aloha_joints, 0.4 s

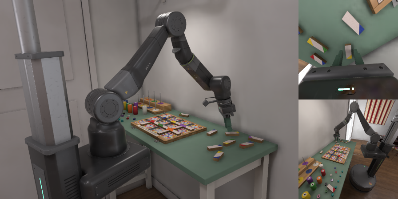R joints 17 56 78 -9 39 -137, 604 -255 43, 11 -14 -98, 80 60 0, 34. Torso joints 475. Base. Camera -456 -707 478, 72 66 -24, 66 -75 -6
[0.293, 0.969, 1.359, -0.166, 0.674, -2.390, 0.31, 0.475, 0.000, 0.000, 0.000]

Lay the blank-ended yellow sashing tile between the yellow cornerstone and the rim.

[0.293, 1.010, 1.359, -0.173, 0.636, -2.379, 0.00, 0.475, 0.000, 0.000, 0.000]
